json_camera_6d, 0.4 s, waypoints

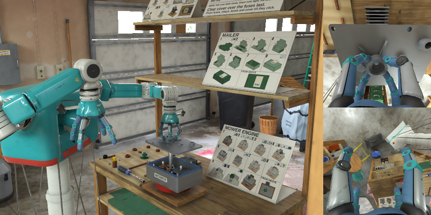R -213 98 1024, 2 98 22, 32 -21 92, 126, tips 0 -73 123, 72 0 123, 0 72 123, -72 0 123. L 41 146 1591, 2 98 20, 100 0 -8, 38, tips 0 25 123, 26 0 123, 0 -27 122, -26 0 122. Base. Camera 751, -2 -98 -21
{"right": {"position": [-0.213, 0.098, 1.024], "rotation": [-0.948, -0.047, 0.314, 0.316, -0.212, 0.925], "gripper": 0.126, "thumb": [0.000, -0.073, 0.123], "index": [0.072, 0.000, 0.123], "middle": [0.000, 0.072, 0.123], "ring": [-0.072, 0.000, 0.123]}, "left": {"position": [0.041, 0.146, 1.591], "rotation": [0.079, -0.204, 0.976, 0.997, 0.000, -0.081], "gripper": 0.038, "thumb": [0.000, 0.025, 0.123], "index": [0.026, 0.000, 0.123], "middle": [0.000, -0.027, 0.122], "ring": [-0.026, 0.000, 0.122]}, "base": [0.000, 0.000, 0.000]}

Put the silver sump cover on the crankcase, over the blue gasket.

{"right": {"position": [-0.214, 0.098, 1.024], "rotation": [-0.948, -0.046, 0.314, 0.316, -0.212, 0.925], "gripper": 0.126, "thumb": [0.000, -0.073, 0.123], "index": [0.072, 0.000, 0.123], "middle": [0.000, 0.072, 0.123], "ring": [-0.072, 0.000, 0.123]}, "left": {"position": [0.042, 0.200, 1.603], "rotation": [0.055, -0.172, 0.984, 0.997, -0.041, -0.063], "gripper": 0.023, "thumb": [0.000, -0.002, 0.108], "index": [-0.008, 0.001, 0.103], "middle": [0.000, 0.007, 0.103], "ring": [0.008, 0.001, 0.101]}, "base": [0.000, 0.000, 0.000]}
